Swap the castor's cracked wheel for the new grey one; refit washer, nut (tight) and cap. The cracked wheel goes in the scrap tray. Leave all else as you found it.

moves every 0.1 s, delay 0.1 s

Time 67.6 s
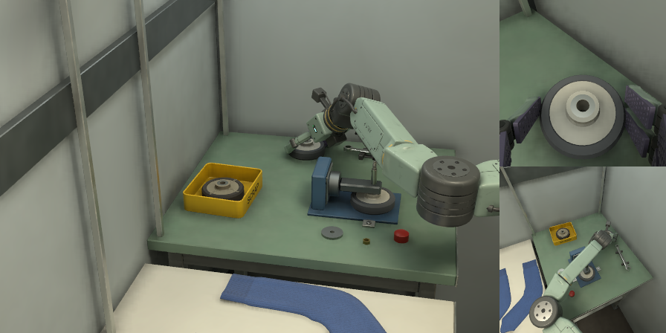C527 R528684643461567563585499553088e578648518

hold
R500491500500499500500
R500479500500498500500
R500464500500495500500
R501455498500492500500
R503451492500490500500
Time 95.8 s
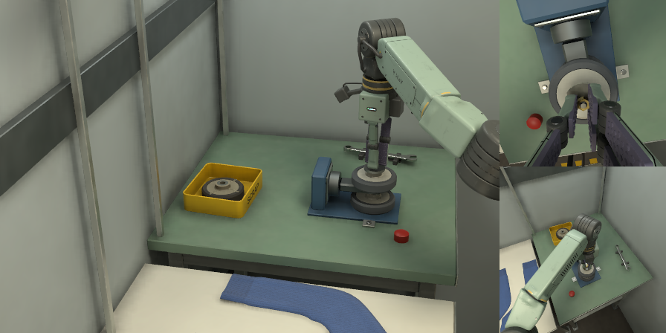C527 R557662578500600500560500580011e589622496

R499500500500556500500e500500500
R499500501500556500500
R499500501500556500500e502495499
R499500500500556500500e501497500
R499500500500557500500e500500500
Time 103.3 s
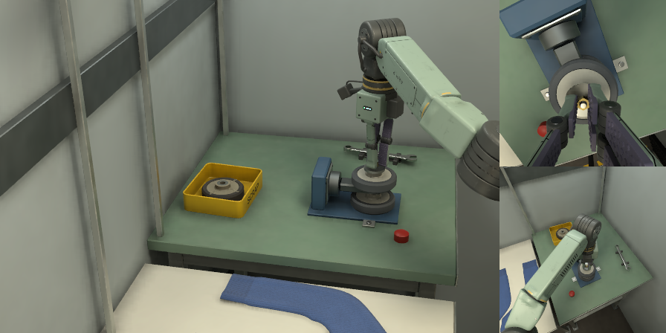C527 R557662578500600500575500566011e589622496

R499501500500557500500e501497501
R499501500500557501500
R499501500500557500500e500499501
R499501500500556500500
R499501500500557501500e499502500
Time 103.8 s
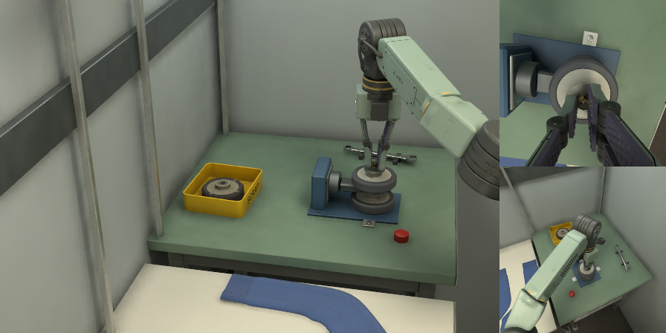C527 R557662578500600500596500471011e589623496

R499501500500555500500e501497500
R500501500500556500500
R500501500500556501500e500501500
R500501500500556500500e501498500
R500501500500556500500e501498500
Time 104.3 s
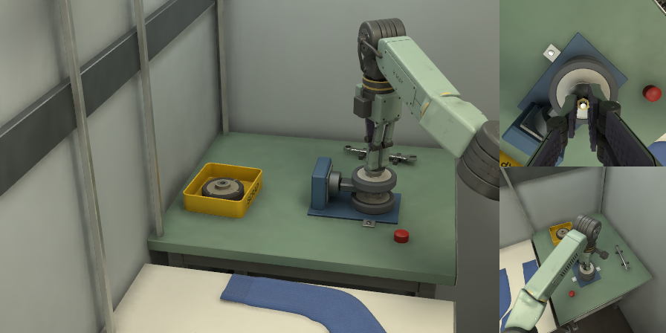C527 R557662578500600500527500404011e589622496

R500501500500556500500e501497500
R500501500500557500500
R500501500500556500500
R500501500500552500500
R500501500500533500500
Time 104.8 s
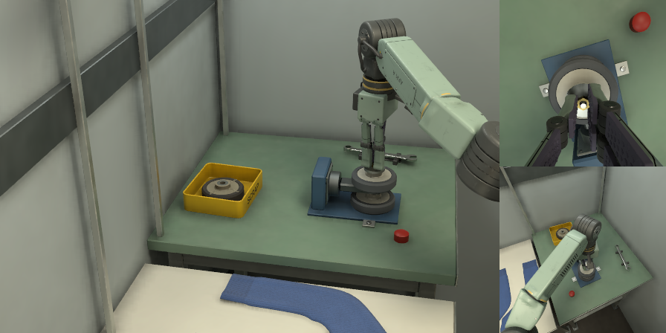C527 R558662578500600500434500425011e588626496

R499501500500513500500
hold
hold
R499501500500500501510
R499501500500500501509
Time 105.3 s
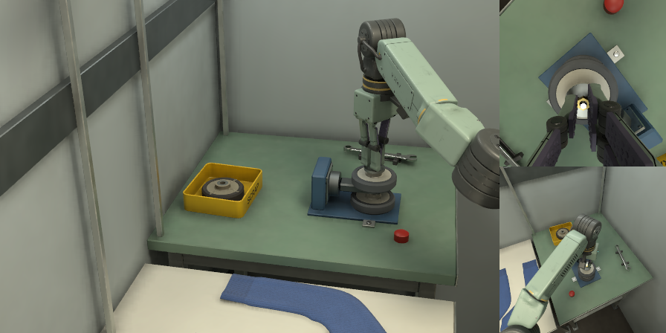C527 R558662578500600500420500440011e587627497

hold
hold
R501499500500496500500
R501499500500477500500
R500500500500457500500e506484498
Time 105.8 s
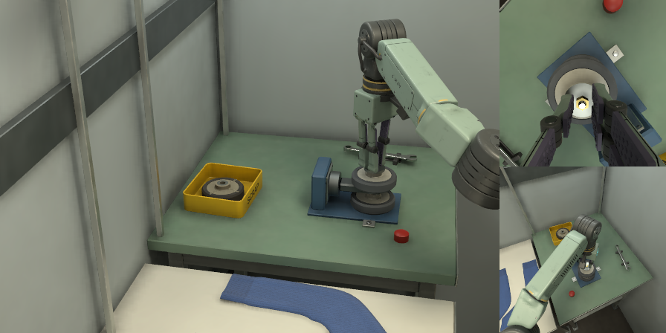C527 R558662578500600500423500436020e588626496

R499500500500446500500
R499500500500444500500
R500500500501444500500
R500500500501444500500
R500499500500444500500
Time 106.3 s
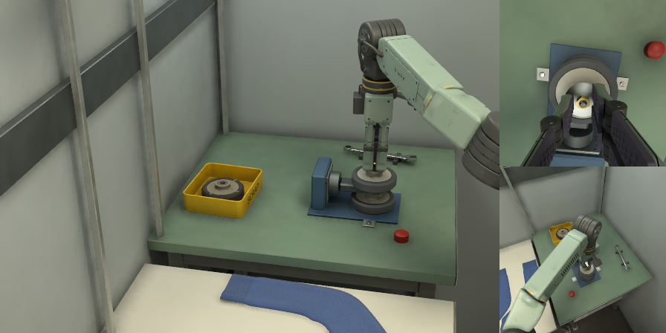C527 R557662578500600500508500400020e591617496

R499499500500444500500e504490500
R499500500500443500500e502496500
R500501499501443500500e502497499
R500500499500443500500e501500499
R500499500500443500500e500499500
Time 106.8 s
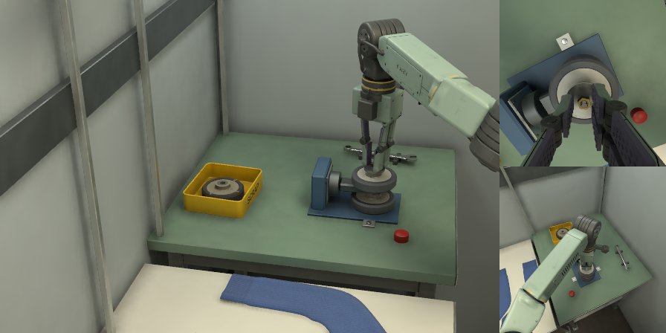C527 R557662578500600500589500454020e593614496

R500500500500445500500e499503500
R500500500500445500500
R501500500500443500500e500502499
R500499500500444500500e500499499
R500500500500443500500e499502499
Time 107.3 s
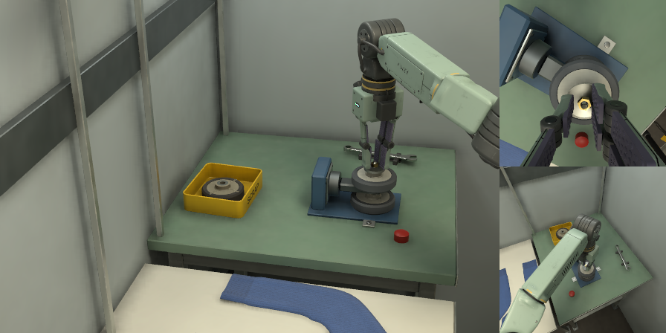C527 R557662578500600500586500550020e593614496

R500500499500444500500e501499499
R501500500500445500500e500502499
R500500500500443500500e500500500
R500500500500443500500e501497500
R500500500500444500500e500500500
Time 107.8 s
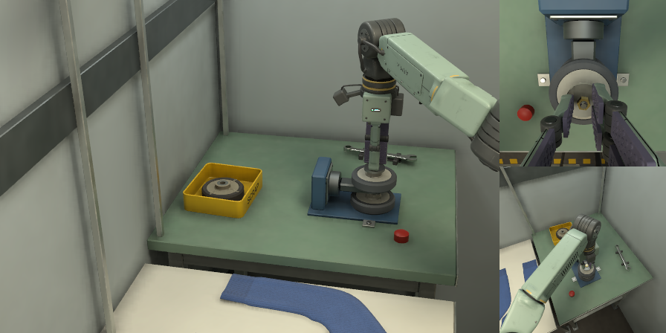C527 R557662578500600500504500600020e593613496

R501499500500443500500e500500500
R501500501500443500500e499503500
R500500500500443500500e500500500
R500500500500447500500e498505500
R500500500500466500500
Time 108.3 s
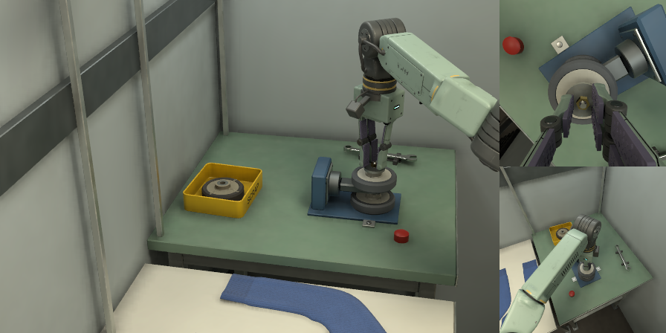C527 R557662578500600500418500557020e593614495

R500500500500486500500
R500500500
hold
R500500500500501500480
hold
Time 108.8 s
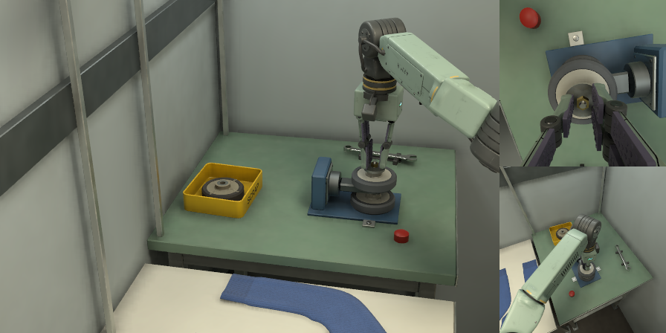C527 R557662578500600500408500539020e593614496

hold
hold
hold
hold
R500500500500503500500
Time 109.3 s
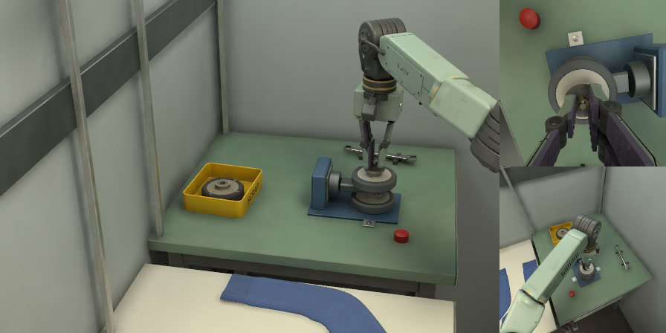C527 R558662578500600500408500539012e593614495

R500500500500522500500
R500500500500543500500
R500500500500554500500e491520501
R500500500500557500500
R500500500500556500500
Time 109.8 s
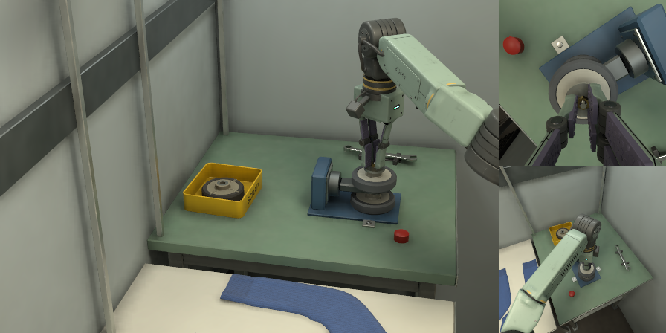C527 R558662578500600500447500584011e590621496

R500500500500556500500e499502500
R499500500500556500500
R499500500500558500500e501498499
R499500500500557500500e501498499
R500500500500556500500e501499499
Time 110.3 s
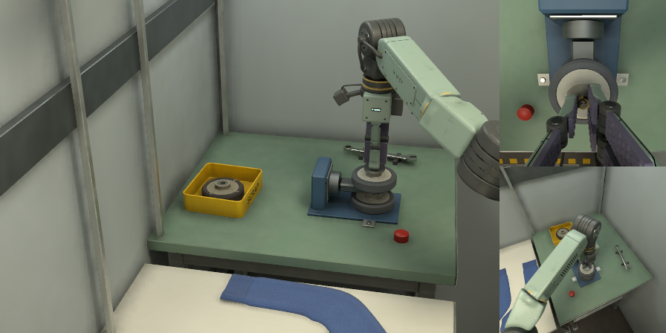C527 R557662578500600500543500590011e589622496

R500500500500557500500e502496499
R500500500500556500500
R500500500500557500500e500501499
R500500500500557500500e500500500
R500500500500556500500
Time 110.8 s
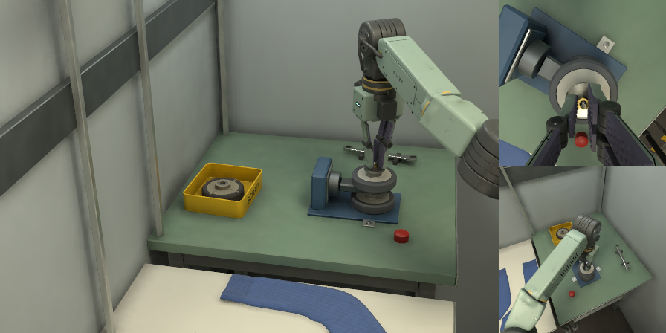C527 R557662578500600500599500511011e589622496

R500500500500557500500e500499501
R500500500500557500500e500499501
R500500500500556500500e502497498
R500500500500556500500e501498500
R500501500500557500500
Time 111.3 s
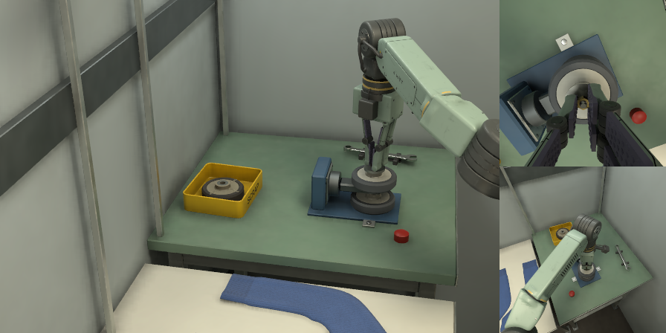C527 R557662578500600500562500422011e589622496

R500501500500557500500e500499500
R500501500500557500500
R500501500500557500500e499502500
R500501500500556500500e501498500
R500501500500557500500
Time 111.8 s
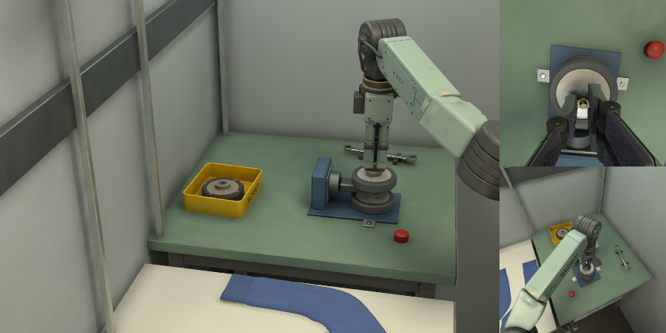C527 R558662578500600500467500406011e589623496

R500501500500553500500
R500501500500534500500
R500500500500514500500
hold
hold
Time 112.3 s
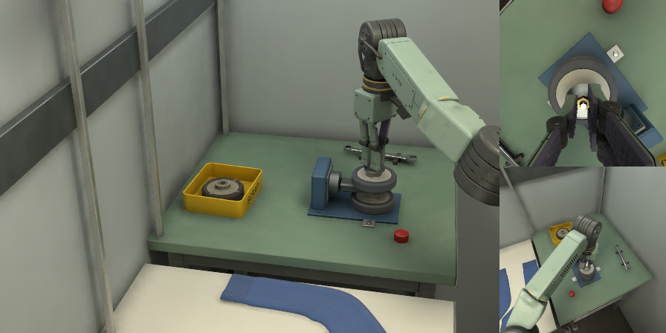C527 R558662578500600500419500442011e588626496

R500500500500500500510
R500500500500500500509
hold
hold
R500500500500496500500
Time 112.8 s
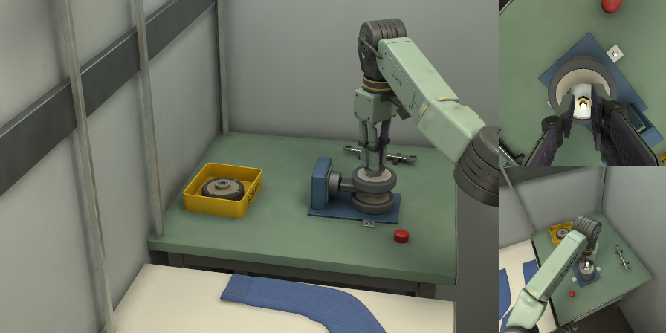C527 R558662578500600500419500442020e588626496

R500500500500478500500
R499500500500457500500e506485498
R499500500500446500500
R500500500500445500500
R500500501501445500500
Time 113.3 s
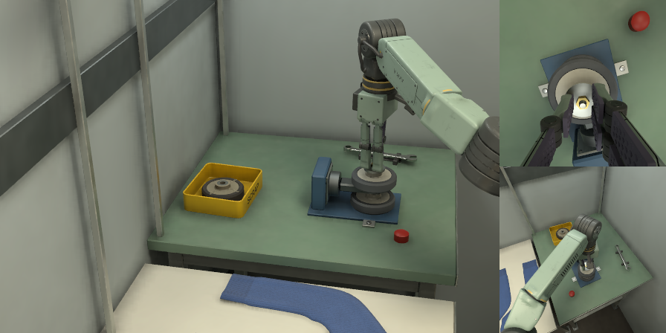C527 R557662578500600500467500406020e590619496

R500500501501444500500
R500500500500444500500
R500499499500443500500e503493500
R499499499500443500500e501499499
R499500500500444500500e498504500
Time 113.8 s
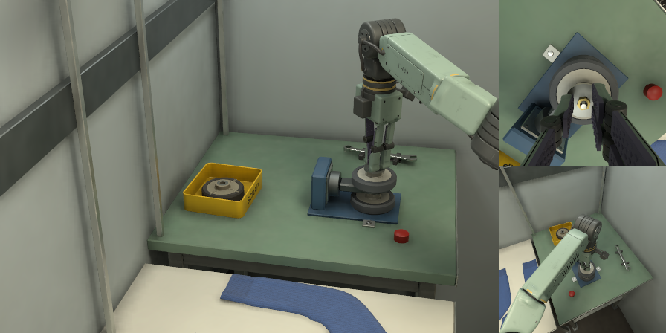C527 R557662578500600500561500421020e593614496

R500500500500443500500
R500500500500443500500e500502499
R500500499500443500500
R500500500501444500500e500501499
R500499500500443500500e500500499
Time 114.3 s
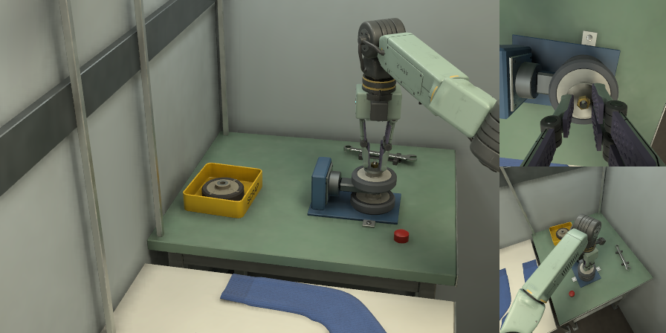C527 R557662578500600500599500510020e593613496

R501500500500444500500e498504499
R500501500500444500500e500501500
R500500500500444500500e502497500
R500500499500444500500e500500500
R501499500500444500500e500499500
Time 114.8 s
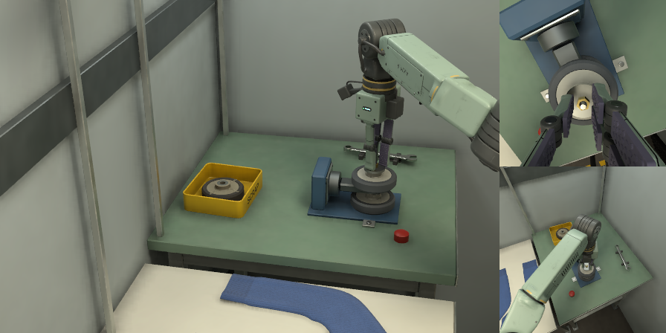C527 R557662578500600500545500590020e593614496

R501500500500444500500e499503499
R500500500500444500500
R500500500500444500500e499501500
R500500500500444500500e500499500
R500500501500444500500e498505500
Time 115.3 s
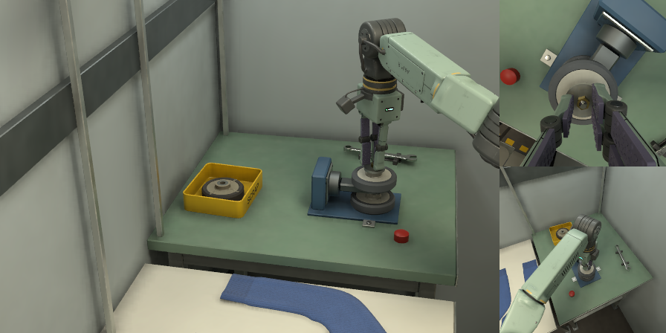C527 R558662578500600500449500586020e593613495

R500500500500446500500e500500500
R500500500500465500500
R500500500500487500500
hold
hold
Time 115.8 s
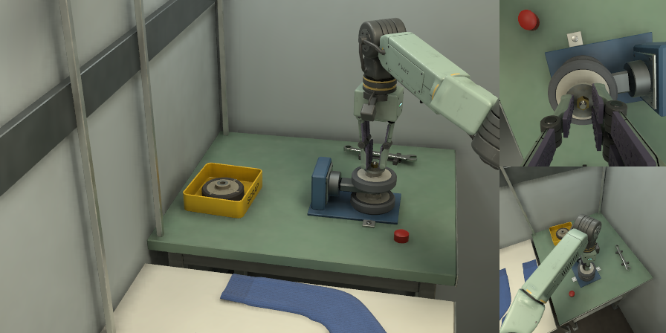C527 R558662578500600500409500541020e593613496

R500500500500500500480
hold
hold
hold
hold
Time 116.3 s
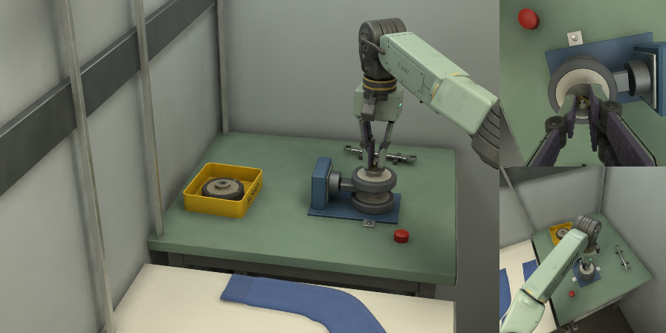C527 R558662578500600500409500541013e593613496

hold
hold
hold
R500500500500504500500
R500500500500523500500
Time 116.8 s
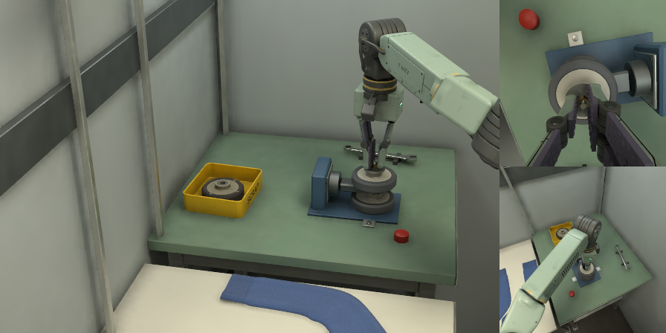C527 R558662578500600500409500541011e593613496

R500500500500544500500
R500500500500555500500
R500500500500557500500e492519501
R499500500500558500500
R499500500500557500500e496510501
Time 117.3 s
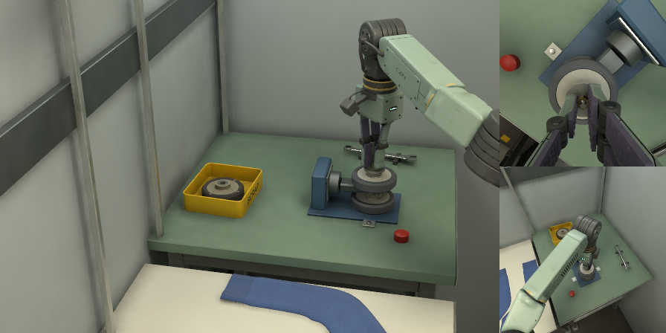C527 R558662578500600500467500595011e590621496

R499500500500557500500e499502500
R499500500500557500500
R499500500500557500500e500500500
R499500500500558500500e500500501
R500500500500557500500e501496501
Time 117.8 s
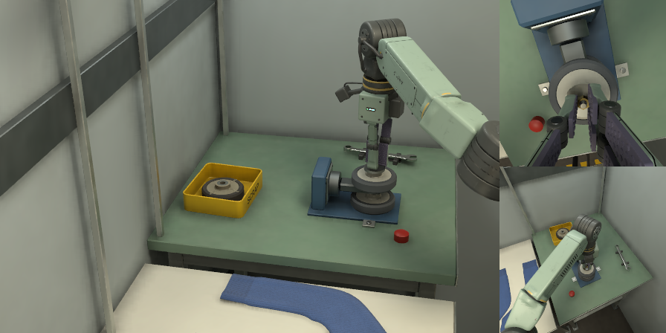C527 R557662578500600500564500577011e589623496

R499500500500558500500e501498500
R500500500500558500500
R500500500500558500500e500499501
R500500501500557500500
R500500500500556501500e499502500
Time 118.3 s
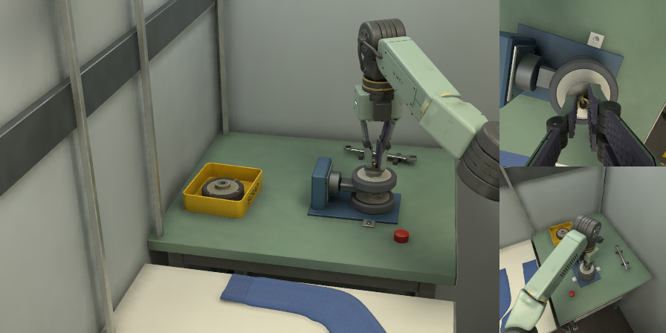C527 R557662578500600500599500486011e589623496

R500500500500558501500e501498499
R500500500500558500500
R500500500500558500500e501496501
R500500500500553500500e501496501
R500500500500535500500
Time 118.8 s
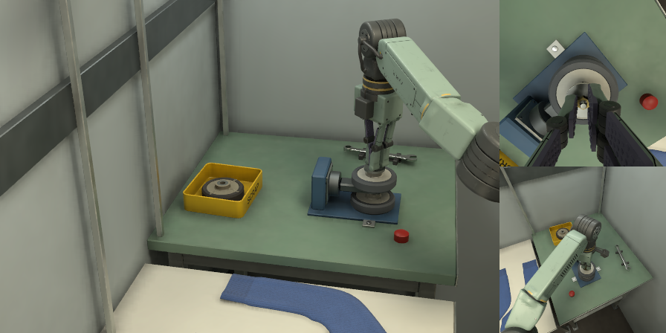C527 R557662578500600501540501408011e589622496

R500500500500515500500
hold
hold
R500500500500501500513
hold
